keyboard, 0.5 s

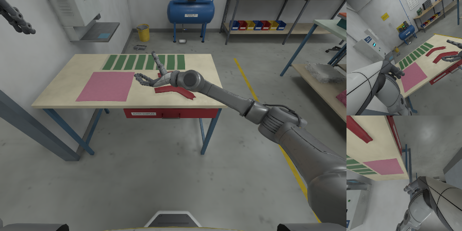R -116 356 582, -64 -38 67, -63 76 -16, 104, tips 9 -10 133, 25 112 135, 7 113 135, -11 113 131. L -420 161 394, 0 100 0, 0 0 -100, 104, tips 9 10 133, 25 -112 135, 6 -113 135, -11 -113 131. Base. Head 0 50. Camera 1508, 0 77 64, 100 0 0

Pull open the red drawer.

R> d39 f109 w19 k50 e26 j55
